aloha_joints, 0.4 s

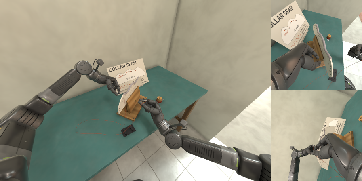R joints 60 31 -91 107 102 40 55, 454 86 217, 2 92 39, 100 -2 0, 0, tips 15 40 124, 16 54 126, 6 43 71, -10 40 63, -21 40 57. L joints 63 56 -43 90 96 -76 31, 517 245 191, -32 -56 -76, -95 19 26, 0, tips 15 -36 124, 16 -58 125, 6 -44 74, -10 -40 66, -22 -39 60. Torso joints 241. Base. Head 14 35. Camera 122 23 578, 73 20 -65, 25 -97 -2
[1.106, 0.978, -0.757, 1.578, 1.668, -1.324, 0.547, 0.00, 0.015, -0.036, 0.124, 0.016, -0.058, 0.125, 0.006, -0.044, 0.074, -0.010, -0.040, 0.066, -0.022, -0.039, 0.060, 1.040, 0.540, -1.592, 1.863, 1.773, 0.694, 0.966, 0.00, 0.015, 0.040, 0.124, 0.016, 0.054, 0.126, 0.006, 0.043, 0.071, -0.010, 0.040, 0.063, -0.021, 0.040, 0.057, 0.241, 0.000, 0.000, 0.000, 0.249, 0.618]

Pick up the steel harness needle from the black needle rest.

[1.106, 0.978, -0.758, 1.578, 1.668, -1.324, 0.548, 0.00, 0.015, -0.035, 0.125, 0.016, -0.058, 0.126, 0.006, -0.044, 0.074, -0.010, -0.040, 0.067, -0.021, -0.039, 0.060, 0.967, 0.423, -1.519, 1.850, 2.103, 0.778, 0.852, 0.00, 0.016, 0.045, 0.123, 0.017, 0.049, 0.124, 0.006, 0.043, 0.072, -0.010, 0.040, 0.063, -0.021, 0.040, 0.057, 0.241, 0.000, 0.000, 0.000, 0.248, 0.618]
